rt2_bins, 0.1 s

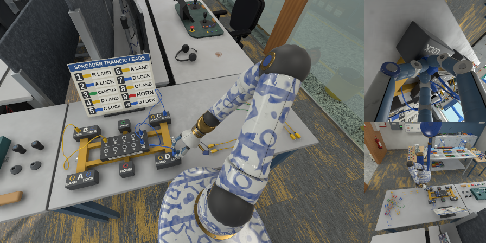R 341 84 865, -11 64 -76, -14 75 65, 3, tips 0 -3 142, 11 6 145, -12 6 145. Base. Camera 10 134 1583, 57 -13 -81, -23 -97 0

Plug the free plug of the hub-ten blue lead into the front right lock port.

0 127 128 130 128 128 128 246 128 128 128 128 128 128 128 128 128 128 128 128
